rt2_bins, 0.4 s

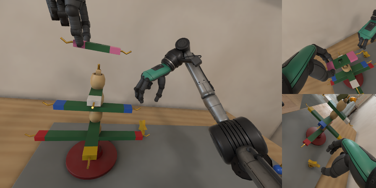R 604 -334 192, 0 0 -100, 13 99 0, 51, tips 15 14 125, 24 80 126, 6 80 126, -10 40 66, -22 39 59. L 580 -92 367, -4 -19 -98, -96 29 -1, 23, tips 15 -26 124, 24 -64 125, 6 -65 126, -10 -43 56, -22 -42 51. Base. Head -31 5. Camera 242 -49 388, 77 -52 -37, -49 -85 18

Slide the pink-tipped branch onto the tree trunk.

0 128 128 128 128 128 128 120 128 128 128 128 128 128 128 128 128 128 128 128 128 128 128 127 125 126 128 128 128 232 128 130 129 128 127 128 129 127 129 128 128 128 128 128 128 128 128 128 128 128
